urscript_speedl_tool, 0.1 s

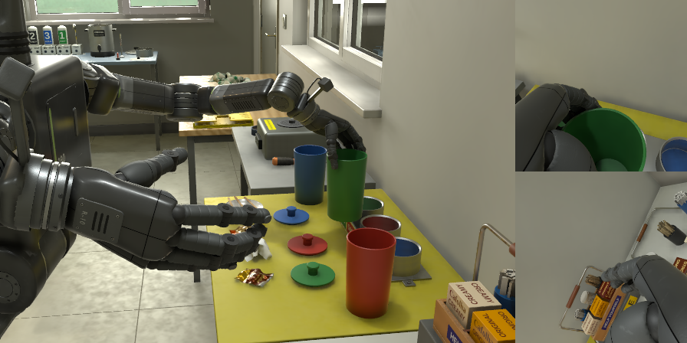R -42 202 511, 65 8 75, 69 34 -64, 96, tips 15 -12 123, 21 106 124, 4 106 125, -13 107 122, -28 104 102. L 216 434 1278, 36 86 -37, -70 -1 -71, 91, tips 15 10 123, 21 -95 125, 4 -96 125, -12 -94 122, -27 -88 110. Base. Camera 662, 0 34 94, 100 0 0

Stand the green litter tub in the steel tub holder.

speedl(in_tool([0.001, 0.000, 0.005, 0.00, 0.00, 0.00]), a=5) # right
rq_move(0) # right
set_thumb([0.000, 0.000, 0.000]) # right
set_index([0.000, 0.000, 0.000]) # right
set_middle([0.000, 0.000, 0.000]) # right
set_ring([0.000, 0.000, 0.000]) # right
set_little([0.000, 0.000, 0.000]) # right
speedl(in_tool([-0.008, -0.029, -0.001, 0.01, -0.02, -0.03]), a=5) # left
rq_move(54) # left
set_thumb([0.000, 0.000, 0.000]) # left
set_index([0.000, 0.000, 0.000]) # left
set_middle([0.000, 0.000, 0.000]) # left
set_ring([0.000, 0.000, 0.000]) # left
set_little([0.000, 0.000, 0.000]) # left
set_base([0.000, 0.000, 0.00])
